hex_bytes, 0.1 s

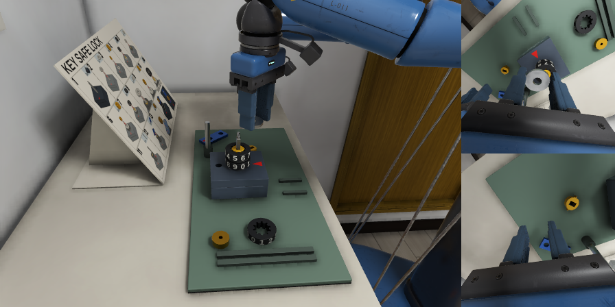R 51 347 701, 0 100 0, -21 0 -98, 34. L 49 259 511, 0 100 0, -65 0 -76, 40. Base. Camera 426, 1 55 83, 100 -1 0

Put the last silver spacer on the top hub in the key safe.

800800800800800800A487D584A82780B7F4801B47800800800
